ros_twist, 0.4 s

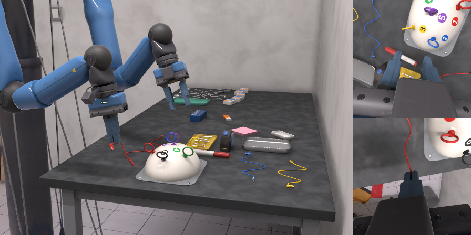R 491 -73 107, 18 6 -98, 84 51 19, 1. L 534 153 175, 40 -6 -91, -81 -48 -33, 38. Base. Camera 1337 -813 442, -63 74 -24, 76 65 0

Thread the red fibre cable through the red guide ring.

right_twist: {linear: {x: -0.001, y: 0.001, z: 0.011}, angular: {x: 0.01, y: -0.02, z: 0.00}}
right_gripper: {position: 0.000}
left_twist: {linear: {x: 0.000, y: 0.000, z: 0.000}, angular: {x: 0.00, y: 0.00, z: 0.00}}
left_gripper: {position: 0.038}
cmd_vel: {linear: {x: 0.000, y: 0.000}, angular: {z: 0.000}}
